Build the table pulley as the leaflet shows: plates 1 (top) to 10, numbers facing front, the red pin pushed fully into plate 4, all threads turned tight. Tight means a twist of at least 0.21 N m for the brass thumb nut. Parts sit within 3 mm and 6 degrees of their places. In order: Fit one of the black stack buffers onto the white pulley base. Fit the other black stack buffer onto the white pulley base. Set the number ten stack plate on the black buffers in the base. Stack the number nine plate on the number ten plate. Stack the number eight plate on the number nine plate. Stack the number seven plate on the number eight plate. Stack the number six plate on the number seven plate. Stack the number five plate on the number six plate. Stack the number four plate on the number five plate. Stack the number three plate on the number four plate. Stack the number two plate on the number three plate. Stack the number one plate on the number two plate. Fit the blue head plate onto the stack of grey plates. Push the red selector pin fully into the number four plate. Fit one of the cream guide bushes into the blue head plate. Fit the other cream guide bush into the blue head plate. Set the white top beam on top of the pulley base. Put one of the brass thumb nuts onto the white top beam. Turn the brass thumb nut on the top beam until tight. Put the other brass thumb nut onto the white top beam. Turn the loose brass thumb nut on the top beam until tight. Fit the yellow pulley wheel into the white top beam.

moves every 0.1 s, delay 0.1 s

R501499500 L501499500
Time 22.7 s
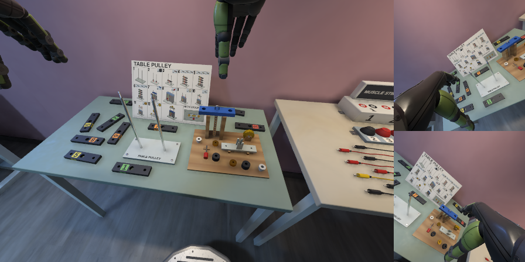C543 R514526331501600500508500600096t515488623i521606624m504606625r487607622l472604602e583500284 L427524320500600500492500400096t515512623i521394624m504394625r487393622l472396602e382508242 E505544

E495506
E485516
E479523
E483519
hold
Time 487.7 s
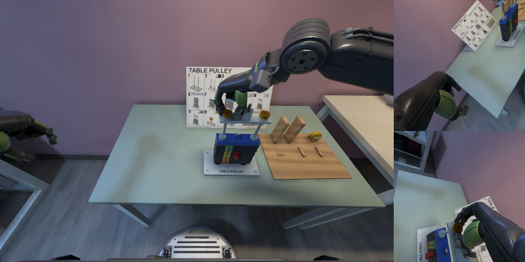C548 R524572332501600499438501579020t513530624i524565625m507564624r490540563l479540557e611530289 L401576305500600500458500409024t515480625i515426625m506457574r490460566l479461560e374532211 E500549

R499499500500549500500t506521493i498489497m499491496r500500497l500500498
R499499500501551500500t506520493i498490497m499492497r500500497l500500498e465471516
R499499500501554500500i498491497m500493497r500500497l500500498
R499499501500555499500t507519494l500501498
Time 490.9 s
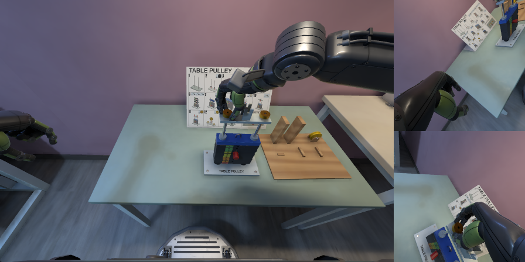C548 R524572332501600500464501593020t514529624i524564625m505564624r490541558l478541553e608525290 L402576305500600500458500409024t515480625i515426625m506457574r490460566l479461560e374532211 E500549

R500499501500552500500r500501498l500501498
R500499501500554500500i498493498e453473520
R500499501500553500500t503514496i499494498m500495498
R500499500500544500500t501506498i500498499m500498499
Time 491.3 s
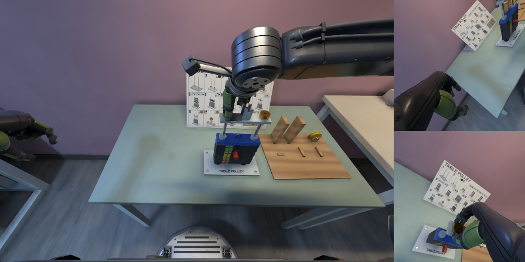C548 R524573333500600500539500592020t513529624i524564625m506564625r490542556l478541551e590515298 L402577305500600500458500409024t515480625i515426625m506457574r490460566l479461560e374532211 E500549

R500499500500532500500t501499500i500501500m500501500r500499501l500499501e468485505
R501500500499509500500t501497500i500503500m500503500e487484495
R501500500499485500500t502496500i500505500m500504500
R501500499499465500500t501497500
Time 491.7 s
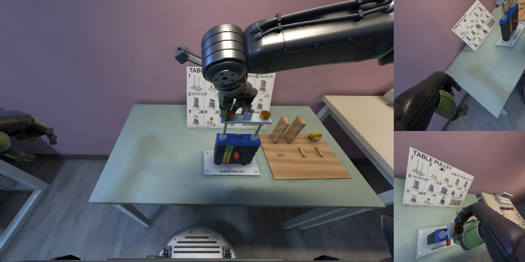C548 R524572333501600500557500582025t513526624i524566625m506567625r490541557l478541552e584510298 L402577305501600500458500409024t515480625i515426625m506457574r490460566l479461560e375532211 E500549

R502500500499453500500i500502500m500502500
R502500500500448500500t501498500i500501500r500500502l501500502
R501499499500447500500t501499500r500499506l501499505
R501499499500449500500
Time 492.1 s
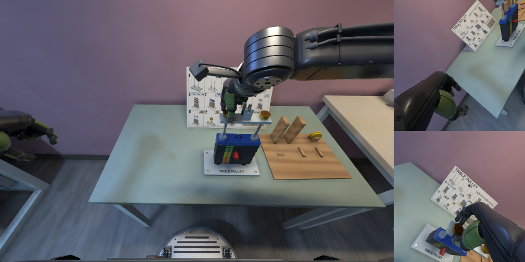C548 R524572333501600499482501598031t514523624i524569625m506570625r490540560l478540554e604520292 L402576305500600500458500409024t515480625i515426625m506457574r490460566l479461560e374532211 E500549

R501500500500452500500l500500503
R501500500500454501500r500500502l500500502e519522491
R501499500500455501500m500501500r500500502l500500502
R502499501500457501500t501505500i500497500m500496500r500500503l501499503e505528505
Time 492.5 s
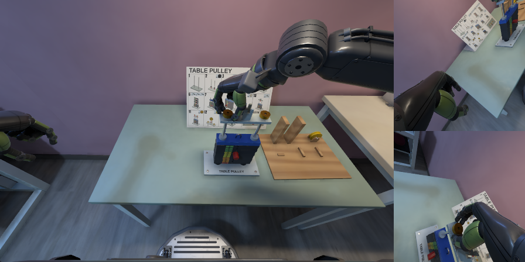C548 R524572332501600500423501564031t514523624i524570625m506570625r490540564l478540558e613530288 L402576305501600500458500409024t515480625i515426625m506457574r490460566l479461560e374532211 E500549

R502500501500464500500
R501500500500477500500i500496500
R500499499500499500500t500499500i500496500m500496500
R500500499500520500500
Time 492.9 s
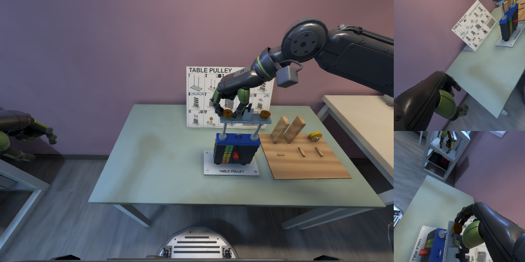C548 R524572332501600499407501537025t516526624i524565625m506565625r490540566l479539560e612537290 L402576305500600500458500409024t515480625i515426625m506457574r490460566l479461560e374532211 E500549

R501500499500535500500t500505499i499500500m500499500l500500499
R501499499500543500500t501514497i499497499m500496498r500500498l500500498
R501499500501547500500t502521494i498493498m500492497r500500497l500500497
R500499500501548500500t504525491i498488496m500489495r500500497l501500497e480473508
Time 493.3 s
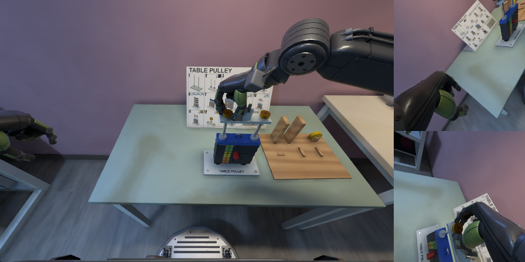C548 R524572332501600499443501582021t514529624i524565625m506564625r490540565l479539558e611530289 L402576305500600500458500409024t515480625i515426625m506457574r490460566l479461560e374532211 E500549

R499499500500551500500t504526491i498488496m499489495r500500497
R499499501500553500500t504524491r500500497l501501497
R499499501500554500500t504525491i499487496m499488495r500500497e454473520
R500499501500554500500t504522493i499489497m500490496l500500498
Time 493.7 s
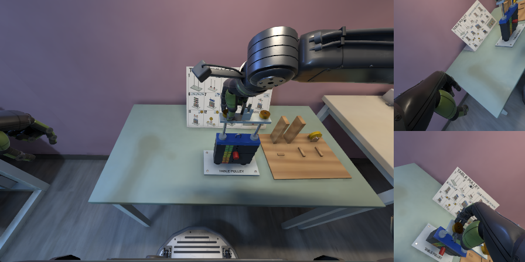C548 R524572332500600499507501600019t513529624i523564625m505563624r490540561l479539555e601521294 L402576305500600500458500409024t515480625i515426625m506457574r490460566l479461560e374532211 E500549

R500499501500546499500t502510498i499495499m500496499r499500500l500499500e456481514
R500499501500535499500t501500500i499501500m500501500r500500502l500500502e464480505
R500499500500513500500t501498500i500503500m500503500l500500502
R501499500500490500500t502497500i500505500m500504500e506496495
